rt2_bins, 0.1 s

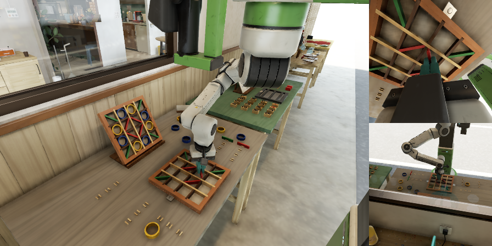R 493 9 44, 5 -5 -100, -70 -72 0, 6. Base. Camera 175 571 650, 51 -70 -51, -80 -60 2

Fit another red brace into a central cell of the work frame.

0 127 129 127 128 128 128 255 128 128 128
